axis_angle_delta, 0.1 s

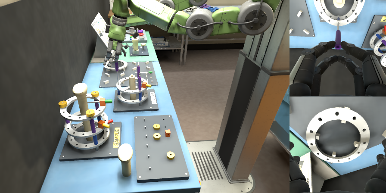R 624 -403 39, 12 -7 -99, 50 86 0, 126, tips 18 -95 132, 18 95 133, -18 95 133, -18 -95 133. L 604 -2 223, 26 -1 -96, 0 100 -1, 7, tips 18 12 146, 18 -11 146, -18 -5 145, -18 5 145. Base. Camera 524 857 564, -6 -84 -54, -100 8 0

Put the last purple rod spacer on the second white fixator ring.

right position: 0.0 0.0 0.0; thumb: 0.0 0.0 0.0; index: 0.0 0.0 0.0; middle: 0.0 0.0 0.0; ring: 0.0 0.0 0.0
left position: 0.0 0.0 -2.9; rotation: 0.14 -0.84 0.53 0.1; gripper: 0.0; thumb: 0.0 -1.4 -0.7; index: 0.0 1.8 -0.8; middle: 0.0 1.7 -0.9; ring: 0.0 -1.7 -0.9
base: 0.0 0.0 0.0
